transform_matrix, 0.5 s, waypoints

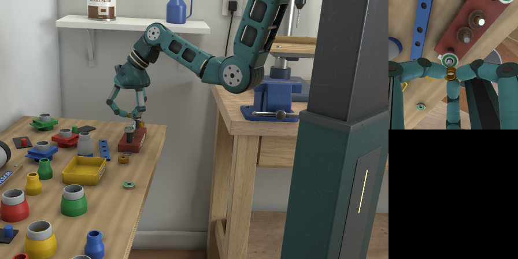R 466 110 100, 1 0 -100, -67 -75 -1, 13, tips 0 -19 136, 11 7 136, -10 6 136. Base. Camera -500 880 501, 65 -69 -33, -72 -70 6
matrix: 0.745 -0.667 0.007 0.466 -0.667 -0.745 0.001 0.110 0.004 -0.005 -1.000 0.100; gripper: 0.013; thumb: 0.000 -0.019 0.136; index: 0.011 0.007 0.136; middle: -0.010 0.006 0.136
base: 0.000 0.000 0.000

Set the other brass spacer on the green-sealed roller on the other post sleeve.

matrix: 0.751 -0.660 -0.003 0.464 -0.660 -0.751 0.003 0.113 -0.004 0.000 -1.000 0.095; gripper: 0.000; thumb: 0.000 -0.016 0.134; index: 0.005 0.003 0.132; middle: -0.005 0.004 0.133
